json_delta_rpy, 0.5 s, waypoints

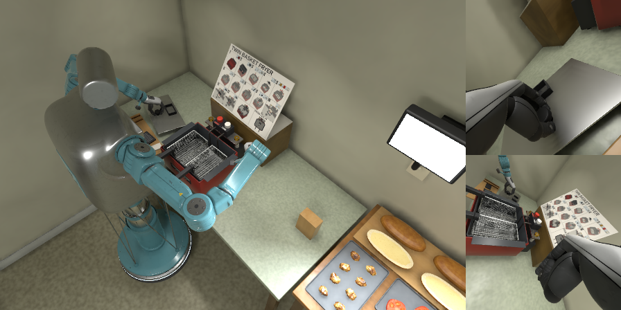R 402 -419 1132, 0 0 -100, 64 77 0, 0, tips 21 44 81, 17 48 124, 6 44 75. L 408 363 849, 0 -1 -100, -97 23 0, 18, tips 15 -28 123, 22 -63 125, 4 -60 125. Base. Camera -144 -946 2139, 41 47 -78, 75 -66 -1

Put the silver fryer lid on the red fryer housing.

{"right": {"position": {"x": -0.3, "y": -0.3, "z": -0.1}, "thumb": {"thumb_x": -0.1, "thumb_y": -0.1, "thumb_z": -0.1}, "index": {"index_x": 0.0, "index_y": 0.8, "index_z": 0.2}, "middle": {"middle_x": 0.0, "middle_y": 0.0, "middle_z": -0.1}}, "left": {"position": {"x": 0.9, "y": -0.5, "z": 31.8}, "rotation": {"roll": 0.0, "pitch": -0.2, "yaw": 0.0}, "grip": 0.03, "thumb": {"thumb_x": 2.1, "thumb_y": -22.6, "thumb_z": -7.0}, "index": {"index_x": -1.7, "index_y": 16.4, "index_z": -5.9}, "middle": {"middle_x": 1.0, "middle_y": 8.5, "middle_z": -3.5}}, "base": {"forward": 0.0, "left": -0.1, "turn_left": 0.0}}
